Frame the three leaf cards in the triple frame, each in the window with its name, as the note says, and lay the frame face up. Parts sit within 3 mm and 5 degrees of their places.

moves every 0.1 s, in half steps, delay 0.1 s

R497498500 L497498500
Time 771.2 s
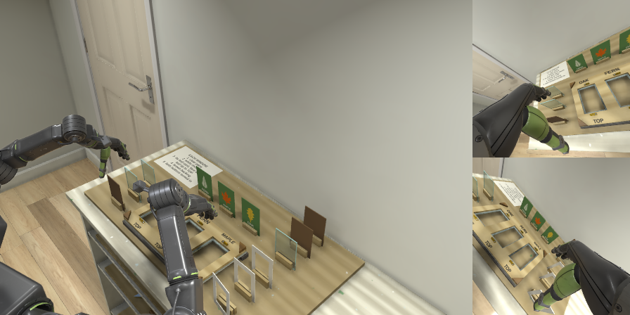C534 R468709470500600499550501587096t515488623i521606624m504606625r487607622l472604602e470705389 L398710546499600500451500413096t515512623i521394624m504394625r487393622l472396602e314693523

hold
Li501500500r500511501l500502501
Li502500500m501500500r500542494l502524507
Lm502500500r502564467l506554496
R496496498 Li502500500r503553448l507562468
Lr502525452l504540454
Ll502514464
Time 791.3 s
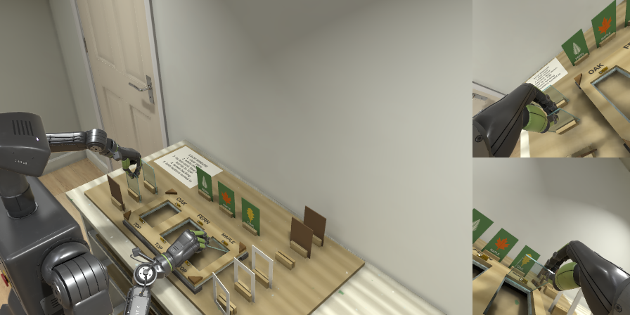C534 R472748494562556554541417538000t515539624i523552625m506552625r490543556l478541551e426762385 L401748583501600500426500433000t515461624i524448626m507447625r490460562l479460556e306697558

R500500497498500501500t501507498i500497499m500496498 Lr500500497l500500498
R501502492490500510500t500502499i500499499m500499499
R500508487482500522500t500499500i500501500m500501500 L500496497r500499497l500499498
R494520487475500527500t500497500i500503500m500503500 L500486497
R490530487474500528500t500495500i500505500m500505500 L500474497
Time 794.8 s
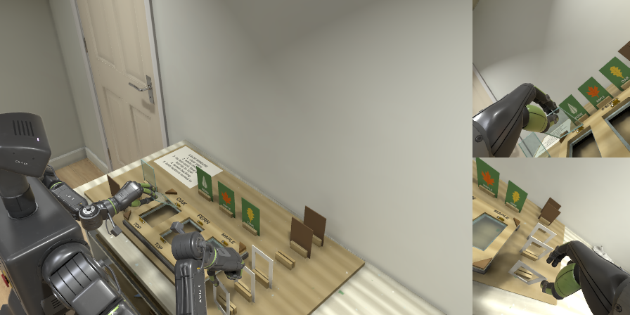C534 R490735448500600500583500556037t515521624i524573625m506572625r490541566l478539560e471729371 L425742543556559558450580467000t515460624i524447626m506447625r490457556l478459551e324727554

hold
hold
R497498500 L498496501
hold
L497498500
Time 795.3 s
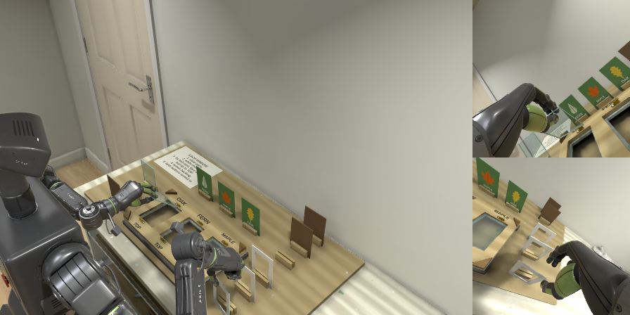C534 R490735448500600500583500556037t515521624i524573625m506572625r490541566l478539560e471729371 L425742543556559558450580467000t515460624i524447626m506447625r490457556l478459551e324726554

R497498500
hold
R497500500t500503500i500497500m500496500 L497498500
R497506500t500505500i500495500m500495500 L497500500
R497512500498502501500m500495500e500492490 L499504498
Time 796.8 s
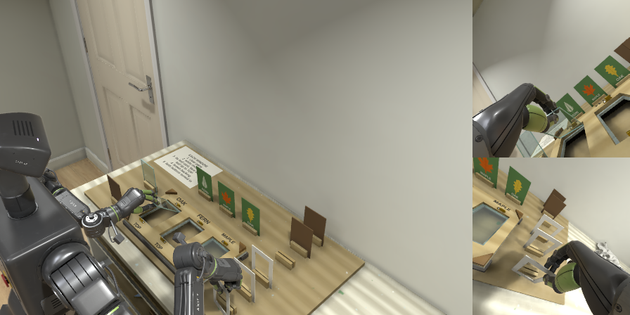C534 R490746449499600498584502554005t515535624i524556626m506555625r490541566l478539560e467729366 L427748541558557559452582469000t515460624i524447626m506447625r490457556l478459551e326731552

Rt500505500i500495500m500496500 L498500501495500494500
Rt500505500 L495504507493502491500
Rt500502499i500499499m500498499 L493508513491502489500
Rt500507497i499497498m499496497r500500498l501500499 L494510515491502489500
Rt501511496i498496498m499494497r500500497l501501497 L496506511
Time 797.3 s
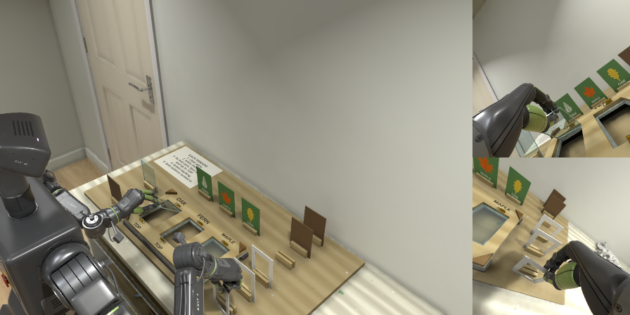C534 R490746449499600498584502554000t515538624i524552625m506552625r490541566l478539559e467729366 L427750543563555554458583464000t515460624i524447626m506447625r490457556l478459551e323730551

Rt501511496i498495498m499495497 L497502502
Rr500500497
Ri499494498r500500497l501500498 L499498498499500498500
Rm500495498l501500498
Rr500500497l500500498 L497498500
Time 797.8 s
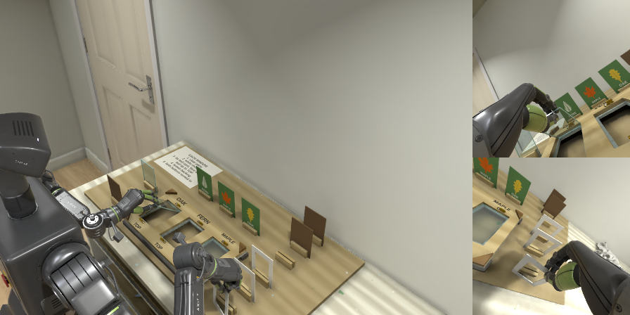C534 R490746449499600498584502554000t515539624i523552625m506551625r490540561l479540555e467729366 L427750543564555554459583463000t515460624i524447626m506447625r490457556l478459551e323730551

Ri499495498l500500498 Lt502490497i499505498m500505498
Rt501509497i499496498r500501497l500500498 L499500496492500509500t501496499i500502499m500502499
Rt500508498m500496498l500501498 L498504491483500521500t500501500i500499500m500499500e509488511
R499490498i499497499r500501497l500501498 L496514488477500526500t500503500i500497500m500497500e510486513
R499478498t500507498 L491526489475500527500t500505500i500495500m500495500
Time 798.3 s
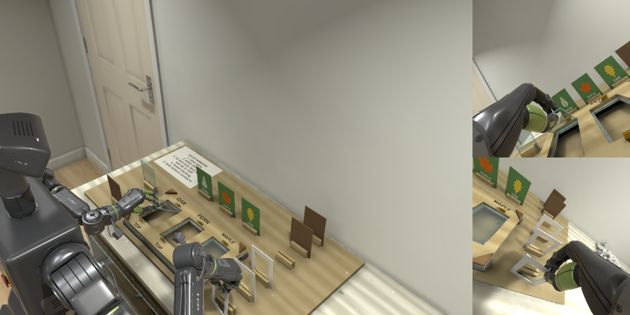C534 R489746449499600498584502554000t515538624i524552625m507551625r490541558l478541552e468729366 L426753542556568547449573454002t515462624i524446626m506446625r490457556l478459551e324728553

R497460500r500501499l500501499 L490534490475502527500t500514500i500484500m500485500r500502504l500501503
R497446502e529474518 L491536492475502527500t500517500i499486500m500483500
R489436519502500499500e547456527 L496530498475500527500i499486500r500502507l501502506
R478434537505498496500e555448541 L501522502475500527500t500507500
R470454562508498494500e551464562 L501512502475500527500i500497500r500500503l500500503
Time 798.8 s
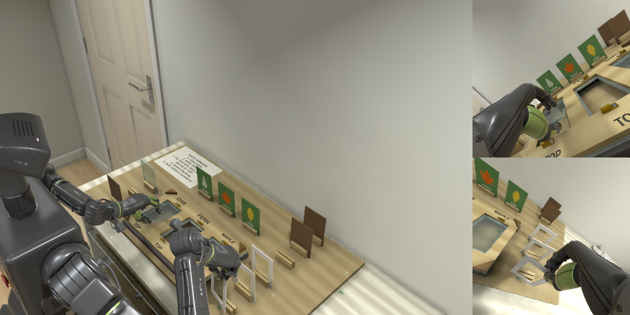C534 R487732453501600500584499554000t515538624i523552625m507551625r490542557l478542551e478720373 L425763540535589528433545441037t515480624i523428626m507428625r490459562l479461556e326725555

R462480584511498491500m499497499e542484582 L500502500477500523500r500500502l500500502
R452494594511498489500e536492597 L495498497480500520500r500500502l500500502
R445498592513496487500m499497498e525498600 L489498493485500517500
R437500588514496486500e512516605 L490498490490502510500r500500502
R432502582516498485500e497528612 L490496490493502508500t500498500
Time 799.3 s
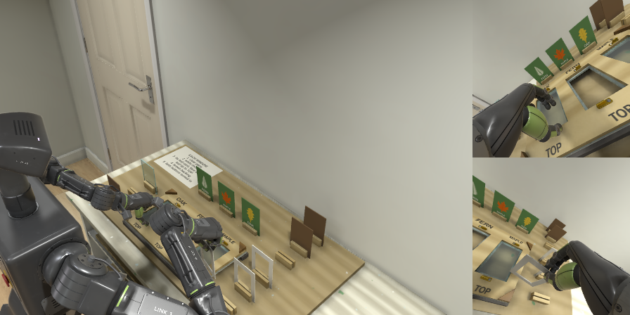C534 R475730478511599511582484556000t515539624i523552625m506551625r490542557l478542551e486719400 L423764538519597513427523436038t515480625i524428626m507428625r490459565l478461559e329721558

R429504571516498485500e485528604 L492484493497500505500r500501501
R427504563516496485500e492498593 L496472495t500499500
R429504561516496485500e511442591 L496460508498500501500
R430506566516498485500e515400606 L492446532497500502500
R429506574516498482500e498382624 L490436559498500504500
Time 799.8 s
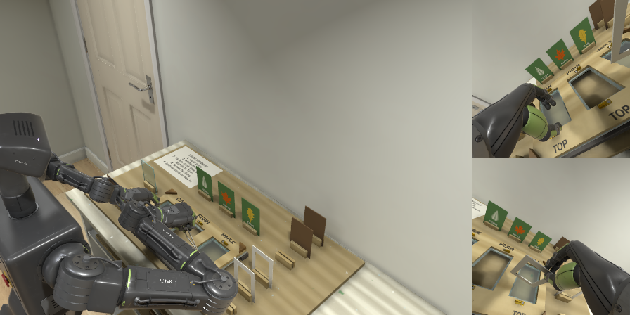C534 R456731497525593527577464553000t515539624i523552625m506551625r490542557l478542551e486711429 L421755541515598510426518435036t515479625i524428626m507428625r490460566l478461559e329716560

R434506580516498482500e472394626 L489444580495500507500
R436506581515498483500e450418618 L488452591493498508500
R436506581516496485500e433436609 L487452594495498507500
R436506581518496484500e426458597 L489452593495500507500
R438506580518496484500e417482586 L489456593495500507500
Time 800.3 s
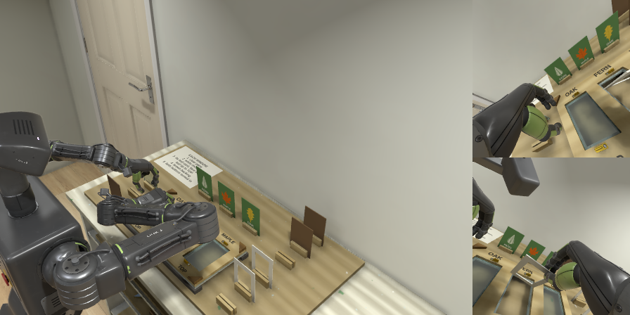C534 R439733522540582541567444548000t515539624i523552625m506551625r490542557l478542551e471690461 L418742566508600505426510434036t515479625i524428626m507428625r490460566l478461559e319702562

R437506578516498485500 L489462593495500507500
R438506577516498485500e421534558 L487476594496500508500
R448514564516496485500e439556535 L490486587496498508500
R468530540516496485500e455566517 L493492572497498505500
R484536518514496486500e469560506 L495496552498500504500
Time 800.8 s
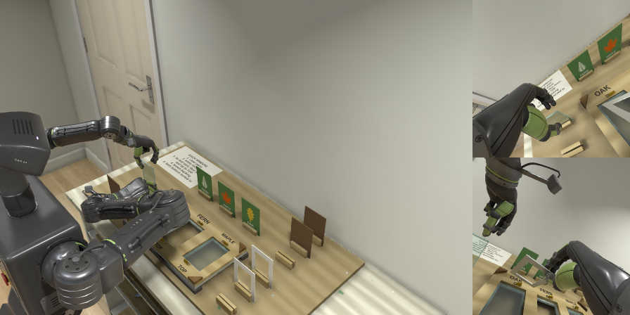C534 R425737541550568553556427540000t515539624i523552625m506551625r490542557l478542551e452699474 L415737591502600500426501433036t515479625i524428626m507428625r490460566l478461559e320698563

R492528503510498490500e483540501 L498496532
R498516497506498495500e492524499 L497496515
R499506496e496514498 L497496505
hold
hold
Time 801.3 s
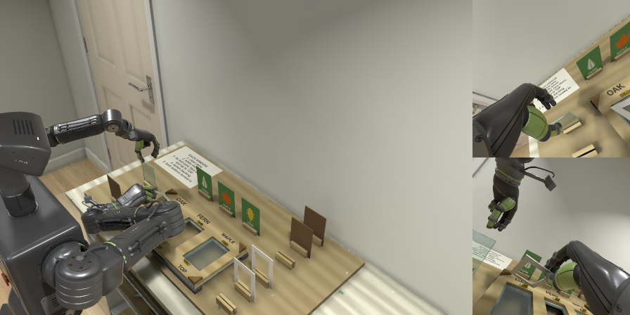C534 R424741542553562558552423536000t515539624i523552625m506551625r490542557l478542551e450705474 L414736596501600500425500433036t515479625i524428626m507428625r490460566l478461559e320698563

hold
hold
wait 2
R502498496
R503498495 L502496493
hold
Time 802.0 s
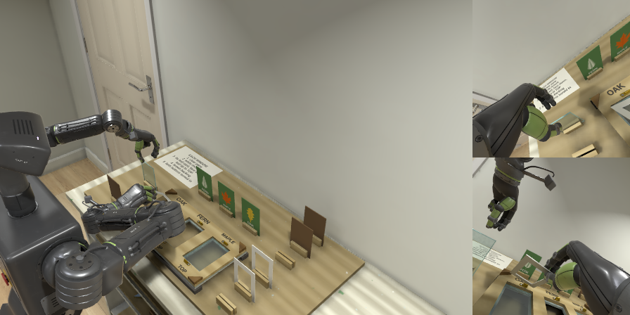C534 R424741542553563557552423537000t515539624i523552625m506551625r490542557l478542551e450705474 L414736596501600500426500433036t515479625i524428626m507428625r490460566l478461559e321698563

hold
hold
R500500497499500498500 L500506497t500494500i500506500m500505500
R500506497e502512496 L503516498
R502510499499498498500e504520492 L505528496500498503500i500506500m500505500
R503510498498496497500e505520491 L505536496t500495500i500506500m500505500
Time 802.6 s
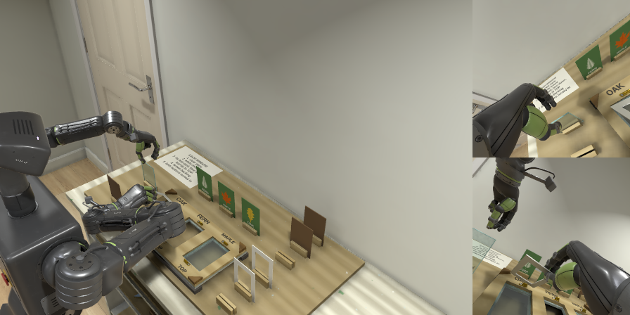C534 R425742542553563557551423537000t515539624i523552625m506551625r490542557l478542551e451708473 L415739596500600500426500433027t515474625i524433626m507432625r490460566l478461559e321699563

R503508498498496497500e504518492 L503534498t500495500i500506500m500505500
R500510497e502516493 L502530496i500506500m500505500
R500512497502498499500e499520493 L500520497t499495500i500507500m500505500
R502514496e498524491 L498512497t499495500i500506500m500505500
R504512492500500497500e501520492 L499506496t500495500i500507500m500505500
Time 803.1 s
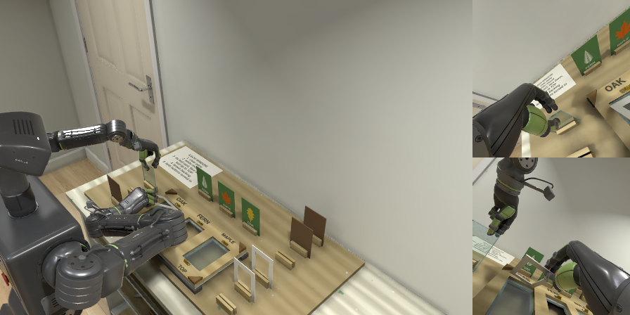C534 R425746542553562558549422540000t515539624i523552625m506551625r490542557l478542551e452713470 L416748596499600500426499433013t515468625i524442626m507439625r490460566l478461559e321702563

R507504489500502497500e502514493 Lt500495500i500507500m500505500
R507500489500502497500e504514492 Lt500495500m500505500
R505498493498502497500e499516493 Lt500495500m500505500
R500500500494502492500e493512498 Lt500498500i500503499
R495504507491502489500 Lt501495498i499506498m500501499r500500499
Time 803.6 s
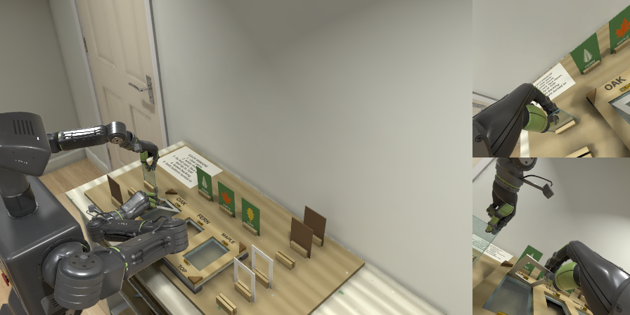C534 R427747541556561556547421540000t515539624i523552625m506552625r490542557l478542551e452717468 L416748595499600500426499433000t515462625i524448626m507446626r490460566l478461559e322702563

R493506511491502489500e482510506 Lt501492497i498507498m499502498r500500497l501500497
R496506511494502492500e484514502
R499504506496500495500e492512499 Lt500490497i498507497m500503499r500500497
Re497504500 L500496497r500500497l500500498
Ll500500498
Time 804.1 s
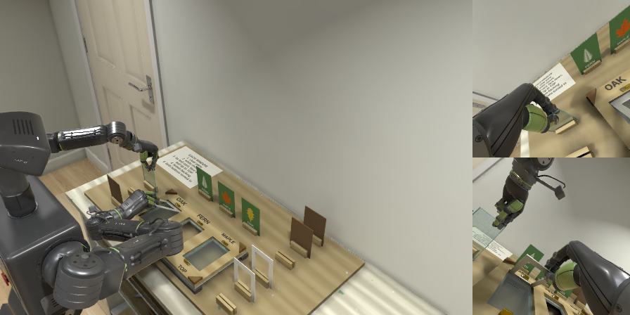C534 R426749543561560552541421545000t515539624i523552625m506552625r490542557l478542551e449719469 L416748595499600500426499433000t515463625i524450626m506448624r491460563l479461556e322702563

Li499504499m500501500r500500497l500499498
R499498496498500501500t500505498i500498499m500498499 Lt501487496i498505498l500499498
R499500493490500510500t500502500i500499500m500499500e505512491 Lt502484495i498506498m499502499r500499497l500499498
R501506492483500521500t500499500i500501500m500501500e512524480 Ll500499498
R499518488479500525500t500497500i500503500m500503500e507534477 Lt501485495m500503498l500499498
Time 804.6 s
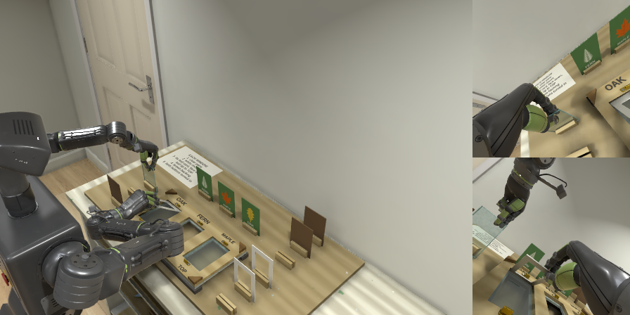C534 R426750543557566548545425549000t515538624i524553626m506552626r490542557l478542551e451721467 L415748595499600500426499433000t515462625i524450626m506448625r491460559l479459553e322702563

R496528488479500525500t500495500i500505500m500505500e497540477 Li498508497m500503498r499499498
R493536491479500525500t500483500i501521501m500516500r500498503l500499501e491542476 Li497508497l500499499
R495538494479500525500t500484500i499514500m500516500r500498506l501498505e488538479 Lr499499499
R499530498479500525500t500489500i500513500m500514500r500499506l500499504e497516490
R503520500480500523500m500507500r500500504l500499503e502500499 Lr500498499
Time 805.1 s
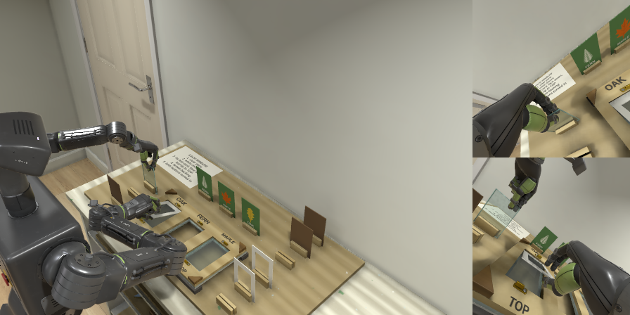C534 R424760541539586532561450562031t515522625i524569626m506568625r490540561l478540554e450730461 L416748595499600500426499433000t515462625i524449626m506448624r490459556l478458551e322702563

R503510500480500523500r500500502l500500502e503496500
R500502497480500523500r500500502
R495500494482500519500r500500502
R491500489486500514500r500500502l500500502 L499496496
R491498489490500510500e501494504 L499486496
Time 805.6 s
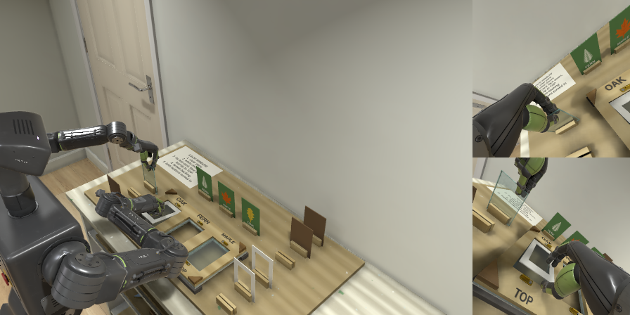C534 R423763540520597515568475568036t515521625i524572626m506572625r490540565l478540557e450730461 L416748595499600500426499433000t515461625i524449626m506448624r490457556l478458551e321702563

R493494491493500508500e506486508 L500474497
R495480491l501500501e510474513 L500456497
R501466492e517462515 L501442494
R518454478500500503500e538450506 L504434486503502498500
R539448462e559440491 L509440473505502496500
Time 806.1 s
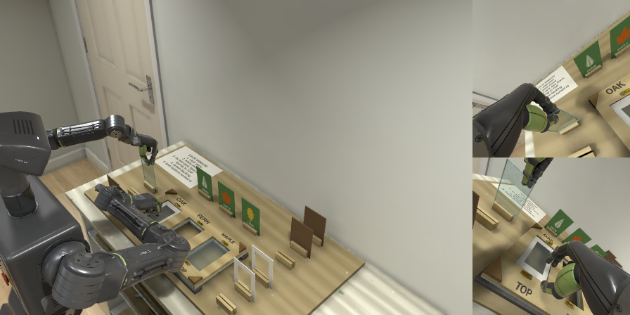C534 R422758538516598511569481569036t515521625i524572626m506572625r490540566l479540559e456722463 L416738595500600500426500433000t514461625i524449626m506447625r490457556l478458551e322698564

R559456446497500502500e572446471 L517460451508500494500
R570470437497502502500e573466450 L527480431511500491500
R575476433498502504500 L529494424511502491500
R575476433497502505500 L529498424513502490500
R575478433 L529502424514502489500
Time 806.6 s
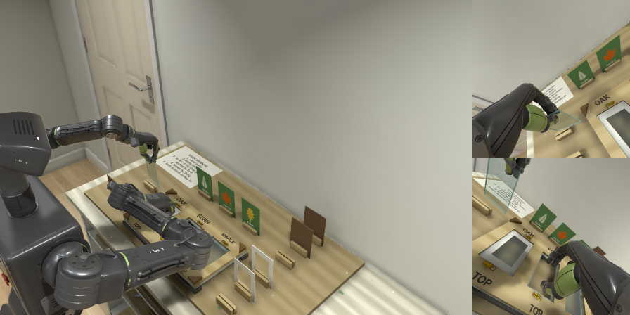C534 R440749522513599509571485569036t515521625i524572626m506572625r490540566l479540559e475714448 L422731580507599509426512434000t514461625i524450626m506447625r490457556l478458551e324699564

R575478433497500502500e554484417 L529502424514502489500
R575476433497502505500e550478412 L529502421516502488500
R575476433497502505500e542476411 L529502424516500485500
R575478433e535476406 L529506424518500484500
R575478433497500502500 L527506425519502482500
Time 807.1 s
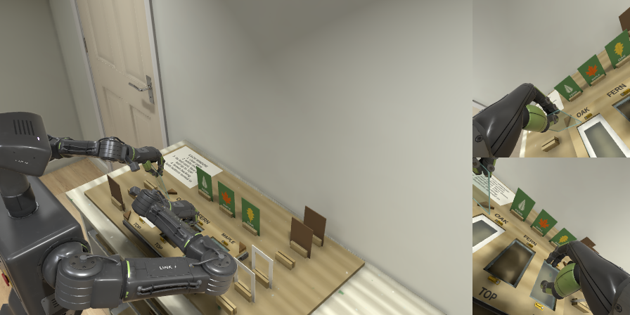C534 R460743504509599506572489569036t515521625i524572626m506572625r490540566l479540559e488708423 L431732560520595524428531438000t514461625i524450626m506447625r490457556l478458551e334706564

R575478433497502505500 L527504425519502482500
R575478433497502505500 L529504424519502482500e566538486
R573478435 L530506425519502482500e569540481
R575478433497502502500 L527506425519502482500t503486495m500505498e571542474
R575482433497502505500 L527506425519502482500e572542469
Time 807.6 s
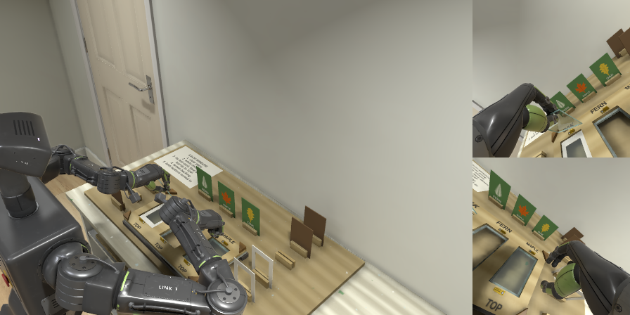C534 R481737486505600504573494568036t515521625i524572626m506572625r490540566l479540559e491701395 L440733540537584539434553447000t514461625i524450626m506447625r490457556l478458551e351718559

R573486435497502505500 L529506426519500482500e574540465
R572492436 L528508429519500482500e571536461
R565494441497500502500 L525508435518502484500
R554496449498500504500 L518514448516502485500e536540462
R542496462 L511522466514502486500e510546464
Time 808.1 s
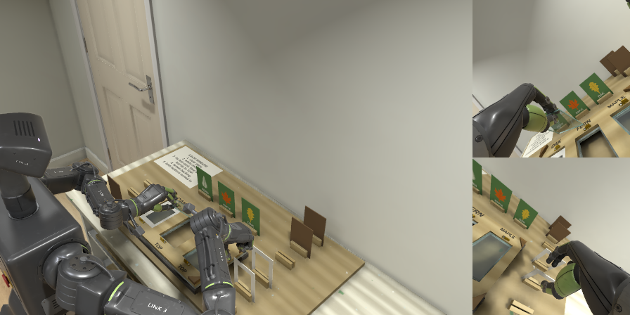C534 R501735468501600501574499567036t515521625i524572626m506572625r490540566l479540559e486696374 L448735520550569552444572459000t515461625i524449626m507447625r490457556l478458551e368728549

R529496475498502501500 L503526485513500490500i498508497m499506497e492540473
R516496485 L499526493511500491500e486530483
R505498493 L498520497507502492500e486522488
R500498497 L497514500503502495500e485518491
L496506501
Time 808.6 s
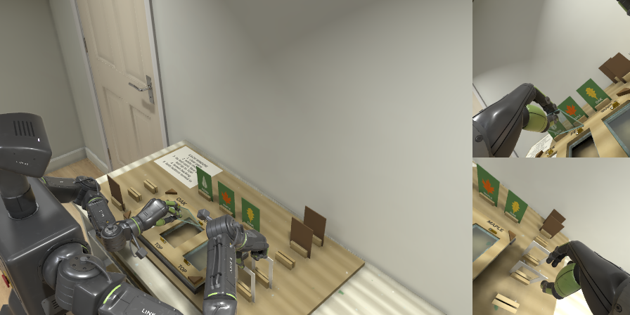C534 R507735463500600500574500567036t515521625i524572626m506572625r490540566l479540559e484695370 L449741517556559558450580466000t515461625i524450626m507447625r490457556l478458551e364737544

hold
hold
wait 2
R496498501
hold
R494498502 L497498502
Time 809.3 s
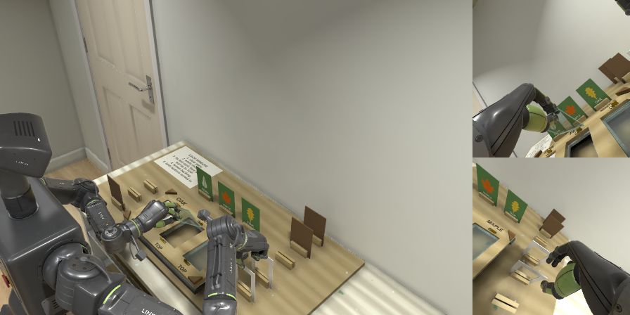C534 R507735463500600500574500567036t515521625i524572626m506572625r490540566l479540559e484695370 L449742517556559558451580467000t515461625i524450626m507447625r490457556l478458551e364737544

R492498503 L495498504
L495498504
R496498501
hold
hold
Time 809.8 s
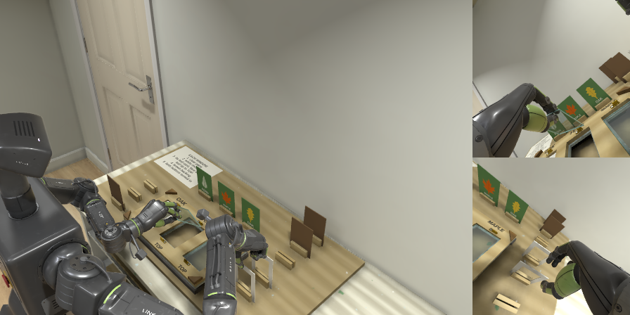C534 R506735464500600500574500567036t515521625i524572626m506572625r490540566l479540559e484695371 L449742517556559558451580467000t515461625i524450626m507447625r490457556l478458551e363737544

R498506501t500506500i500493500m500495500 L498500497500496497500
R498516501 L498506497498490494500e501524476
R500528503t500506500i500493500m500495500 L498510497495488494500
R501534502t500505500i500493500m500495500 L498510497495488494500t504487495m499507496e501530469
R500534500t500505500i500493500m500495500 L498508497497488492500e500530467
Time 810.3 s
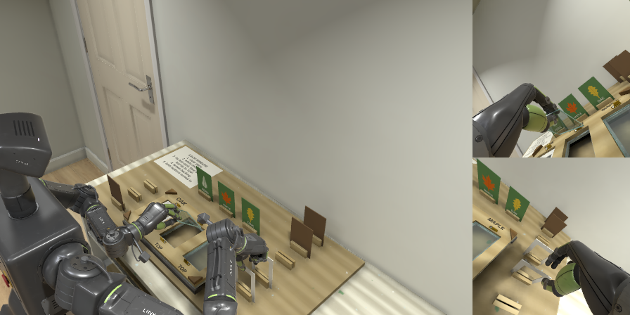C534 R507741464500600500574500567023t515527625i524564626m506566625r490540566l479540559e484696371 L449744517554558561457581461000t515461625i524450626m507447625r490457556l478458551e364742539

R497528500t500505500i500493500m500495500 L496508495498490494500e499526470
R497518500t500505500i500493500m500495500 L496512498499494496500e494520479
R496512501t500505500i500493500m500495500 L497516500500498497500e489518483
R497504502t500505500i500493499m500495500 L502512496e490514485
Rt500505500m500495500 L504504492500502497500e495512484
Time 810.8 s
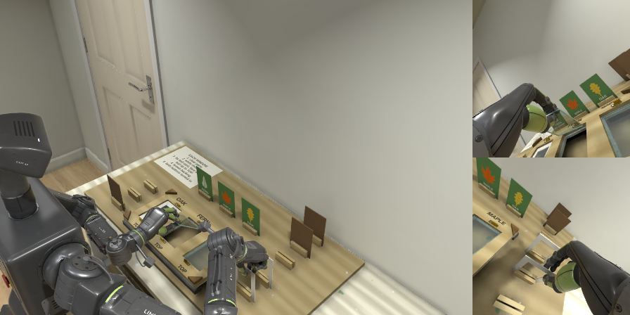C534 R507746464500600500574500567006t515535625i524553626m506559626r490540566l479540559e484698371 L449748516553557563462582458000t515461624i524450626m506447624r490457556l478458551e362748533

R497498500t500506500m500494500 L504500492e496512485
Rt500504500m500494500 L502500496498502497500e493512488
Rt500502499m500499499 L497500502495502494500
Rt500506498i498496499m500499499r500500499 L493504511493502491500
Rt501510496i498494498m500498498r500500497l500500498 L493508513491502489500
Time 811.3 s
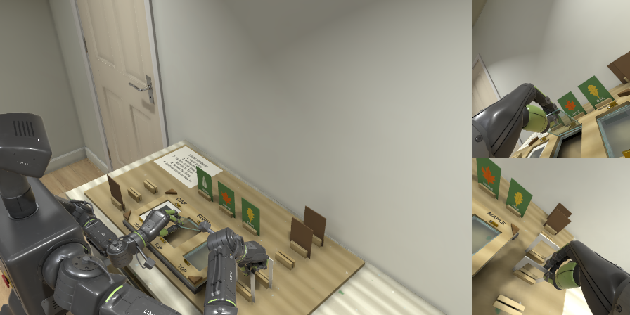C534 R507746464500600500574500567000t515538625i524552626m506553625r490540566l479540559e484698371 L450749516557556560465582456000t515461624i524450626m506447624r490457556l478458551e359750531

Rt501512496i498493497m500496498 L494510515491502489500
Ri498493497r500500497l501500497
Ri498492497m499496498r500500497 L495500504
Rl501500498
Rr500500497l500500498
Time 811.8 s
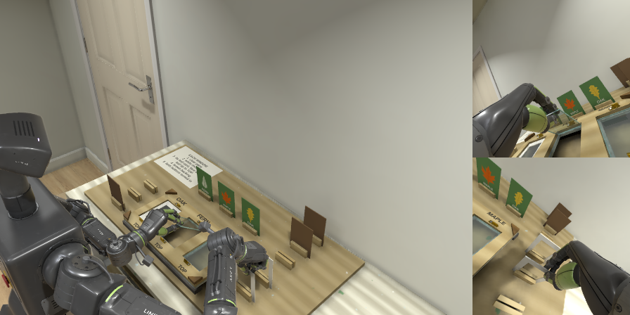C534 R507746464500600500574500567000t515539624i524551626m506552624r491540561l479540556e484698371 L450750518560556557468582453000t515461624i524450626m506447624r490457556l478458551e356750532

hold
Rr500500497l500500498
hold
R499496498r499501498l500501498
hold
R498496501
Rr500501499l500501499
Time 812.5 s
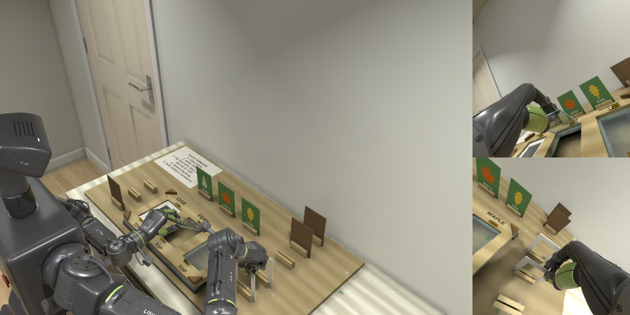C534 R507746464500600500574500567000t515539624i524551626m506552624r490541557l479541552e484698371 L450750518560556557468582453000t515461624i524450626m506447624r490457556l478458551e356750532

hold
Rt500510497i498493498m500497499r500501499l500501499 L499500498494500505500t501493498i499504499m500503499
Rt500509497i498494498m500498499r500502499 L501502494484500515500t500501500i500501500m500501500
L497510492477500523500t500502500i500498500m500498500
R497498500t500508497 L491522492477500526500t500504500i500496500m500495500
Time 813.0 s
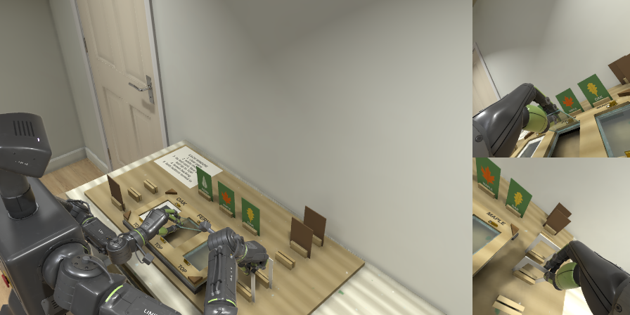C534 R507746464500600500574500567000t515539625i524551626m506552625r490542556l478542551e484698371 L450751517555565553462576447000t515463625i525450626m507447625r490457556l478458551e357751531

L489532493477500529500t501509499i499485499m500488500r500501502l500501501e505504493
L491536495475500527500t501520499i499476499m500483500r500503503l501502505e506502495
Rm500499500 L493532498477500526500t500515500i500482500m500486501r500502506l500501503
Rt501508498r500500501 L497524502475500527500t500509500i500490500m500491501r500501504l501502506
R497492500 L501514504475500527500
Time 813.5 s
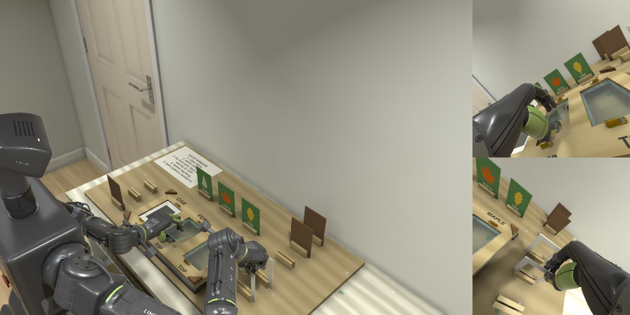C534 R507746464500600500574500567000t515538624i524551626m506552625r490543556l478542551e484698371 L447761515535587535446550432037t515481624i524428625m507430625r490460560l478459555e359752529

R497482500m500499499 L501502504479500525500t500499500r500500502
R497466500l501499501 L496498498482500519500r500500502l500500502
R497448500 L489498493484500515500r500500502
R490438503500500497500 L485498491487500513500r500500502
R479434512505500496500 L487496493492500509500r500500502
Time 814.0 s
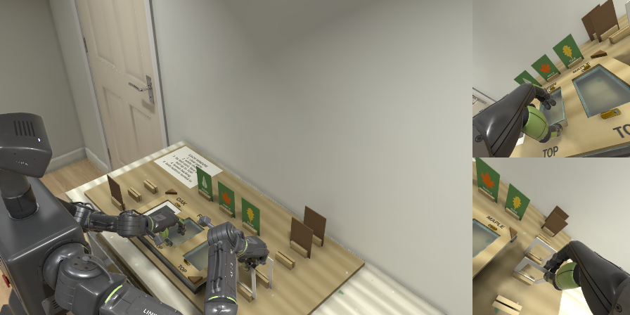C534 R507738464500600500575500567000t515539625i524551626m506553625r490543557l479541552e484695371 L446763514517597518438524425038t515481624i524427625m507428625r490459563l478461559e363751527

R461448525511500491500 L491488495497500505500t500498500r500500502
R443472540518502484500 L495476497e518490506
R433492545521502481500 L506460508498500501500
R429500546524502481500 L524444524497502502500
R435502544524502481500 L543444542497504502500
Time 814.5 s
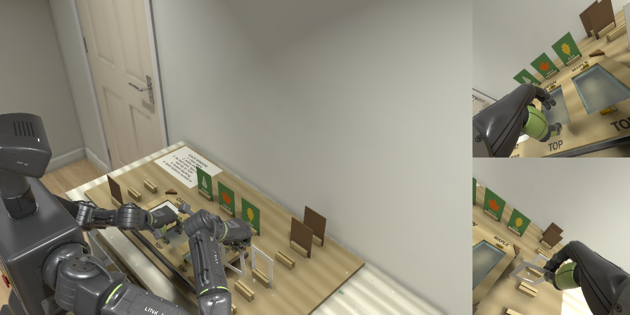C534 R495729474513598515574481564000t515539625i524550626m506554625r490543557l479541552e487699377 L446757514512598514437519425036t515479624i524427625m507428625r490459566l478461559e369748529

R441504539524500481500 L557456557495506504500
R453506537522502480500 L564464564494506505500
R465508540522502480500 L566464568494506505500
R468510540522502480500 L569464568495506504500e542440533
R467510536521502478500 L569466568495506504500e538428539
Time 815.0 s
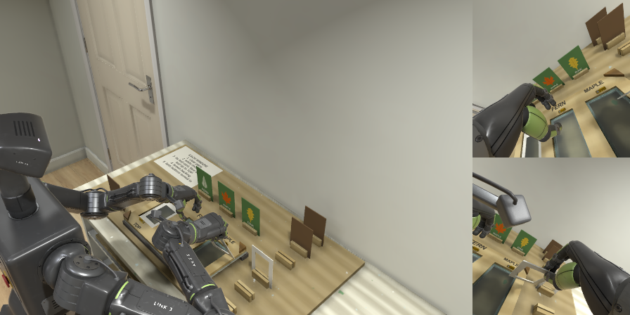C534 R483731486531589535569454556000t515539625i524550626m506554625r490543557l479541552e487711389 L463746530508599509432511428036t515479624i524427625m507428625r490459566l478461559e381736535

R462510530521502478500 L567466569495504504500e540434525
R456510522521502478500 L566466568494506502500
R456514509521502481500 L565470566494506502500
R462518500519502482500 L564474564495506504500
R472524497516500485500e483530501 L557484557495504504500
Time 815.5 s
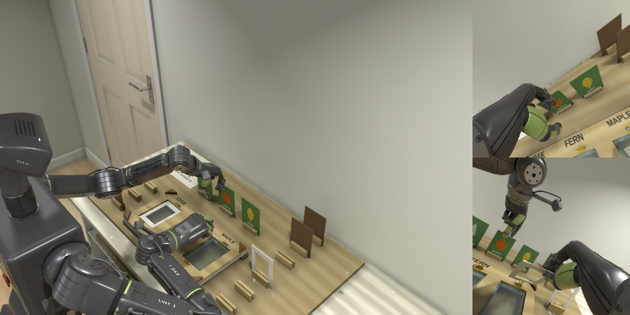C534 R473735492547573550559432544000t515539625i524550626m506554625r490543557l479541552e483725397 L482738548503600503428504431036t515479624i524427625m507428625r490459566l478461559e393718537

R483528498513500487500e488520497 L548492548497502502500
R493526501510500490500 L535496538498502501500
R496520501508500494500 L523498525
R496512501505500496500 L511498514
hold
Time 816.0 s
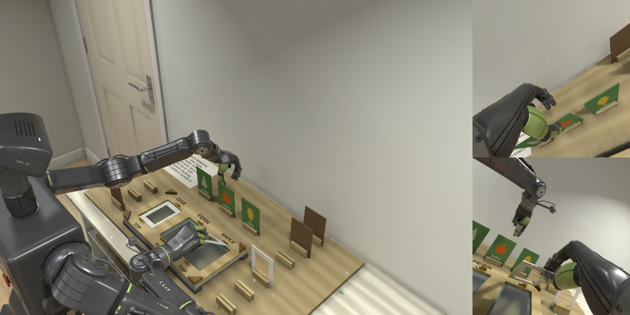C534 R470741492553563557552423536000t515539625i524550626m506554625r490543557l479541552e480729396 L493736558499600500426499433036t515479624i524427625m507428625r490459566l478461559e401708534

R497498500
L496498501500502500500
hold
hold
hold
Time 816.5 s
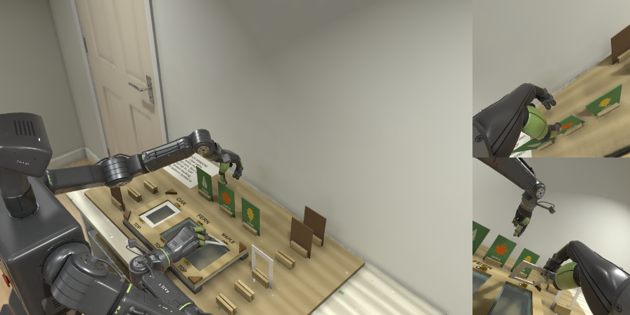C534 R470742492553562557552423536000t515539625i524550626m506554625r490543557l479541552e480729396 L494736559500600500425500434036t515479624i524427625m507428625r490459566l478461559e401707534

R497502500502504503500 L495506497t500495500i500504500m500505500
R497506500505508506500t502507498m500496498 L493516495502500499500
R497508502507508509500 L493530495i500504500m500506500
R497506502509508511500 L493536495502500499500t499496500i500504500m500506500
R497508500506510511500 L495538497t499496500i500504500m500506500
